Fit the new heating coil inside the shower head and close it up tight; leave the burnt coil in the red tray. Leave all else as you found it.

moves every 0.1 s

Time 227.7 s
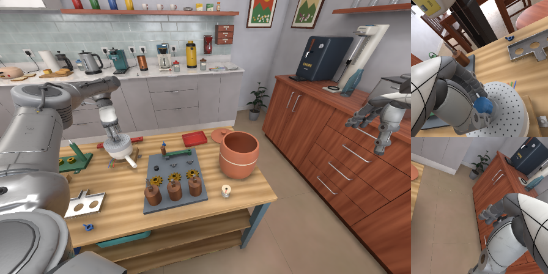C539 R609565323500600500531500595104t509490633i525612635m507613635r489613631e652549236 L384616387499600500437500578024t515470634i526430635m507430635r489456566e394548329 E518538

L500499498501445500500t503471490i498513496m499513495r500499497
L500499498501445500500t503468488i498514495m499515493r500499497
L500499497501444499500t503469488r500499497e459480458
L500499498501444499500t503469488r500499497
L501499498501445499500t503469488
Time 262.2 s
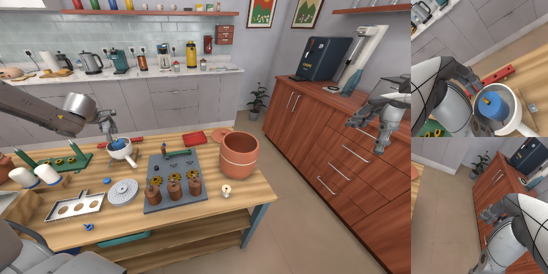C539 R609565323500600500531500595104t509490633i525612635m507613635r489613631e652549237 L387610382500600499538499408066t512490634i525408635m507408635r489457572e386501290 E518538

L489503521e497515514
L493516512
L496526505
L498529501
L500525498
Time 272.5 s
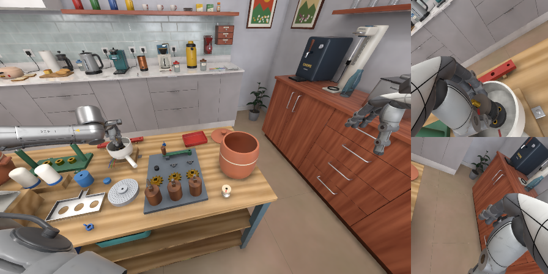C539 R609565323500600500531500595104t509490633i525612635m507613635r489613631e652549237 L385624387500600500538500408028t515473634i527430635m507428635r489455562e359546285 E518538

L500478499t503464486r500499498
L500471498t503465487i497516495m499518493
L501466498t503465487r499498499
L501466499t503464486i498517494m500518492
L501469499500501500500t502465487
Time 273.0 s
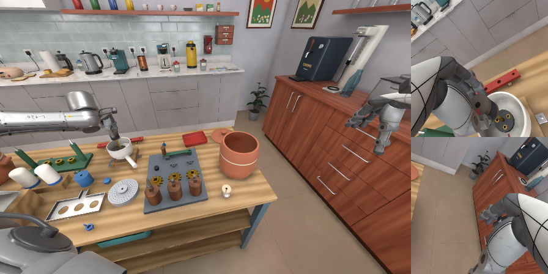C539 R609565323500600500531500595104t509490633i525612635m507613635r489613631e652549237 L385610387500600500538500408029t515473634i526429635m506428635r489453560e360537283 E518538

L504476500t502466487
L513486505500502500500t502466487
L524498510500504500500t502466487
L534508514500506500500t502465487i497516495
L540512517500508500500t502464487
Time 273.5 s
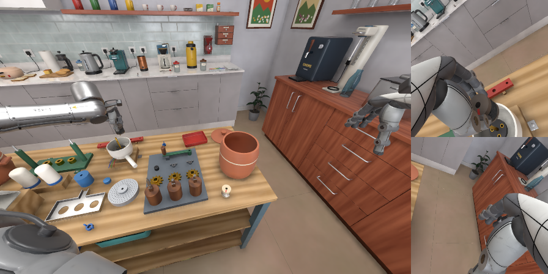C539 R609565323500600500531500595104t509490633i525612635m507613635r489613631e652549237 L394605392500600500533500405029t515473634i526430635m507428635r488453560e360544288 E518538

L543513518500508500500t502464486
L542513517500508500500t502465487
L535510514501506500500t502465487
L529508511501505500500t502465487i497517494
L529508511501505500500t502465487
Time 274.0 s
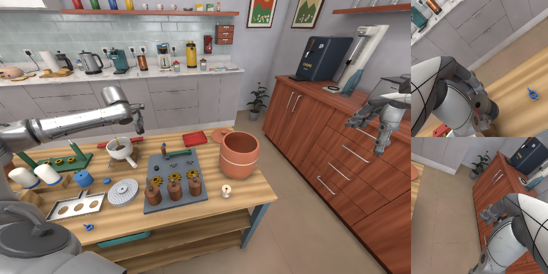C539 R609565323500600500531500595104t509490633i525612635m507613635r489613631e652549237 L414612400500600500520500402029t515473634i526429635m507428635r488453560e366562302 E518538

L531509513500506500500t502465487
L535511515500507500500t502464486
L536511515501507500500t502464486m498519492
L531509512501505500500t502464486
L528507511500504499500t502463486i498518494m499519492
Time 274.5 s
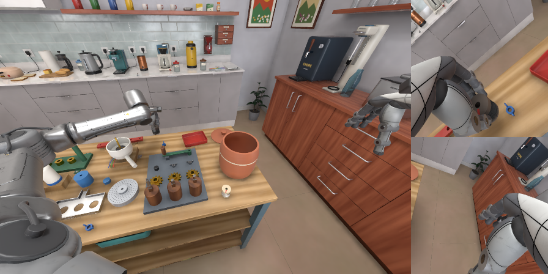C539 R609566323500600500531500595104t509490633i525612635m507613635r489613631e652549236 L431618408499600500509500400028t515473634i525429635m506428635r488453560e377573313 E518538

L529508511500505499500t502463486
L533510513501506500500t502463486
L536511515501507500500t502463486e527511521
L535511515500507500500t502464486i497517494e528510520
L529508512501505500500t501465487
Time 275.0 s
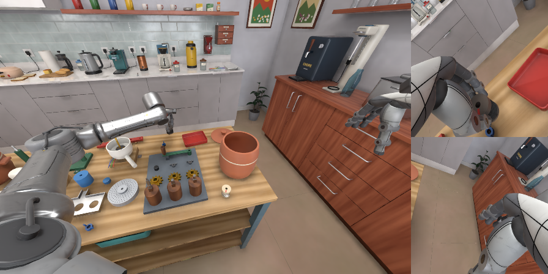C539 R609565323500600500531500595104t509490633i525612635m507613635r489613631e652549236 L449624416500600499498499400028t515473634i527430635m507428635r488453560e389579323 E518538

L527507510501505500500t501465487i497516494m499518492
L530508512501506499500t501465487
L536511516500506499500t501465487i497516495
L542513519500507500500t502464486i497517494m499519492
L544513518501508500500t502462485
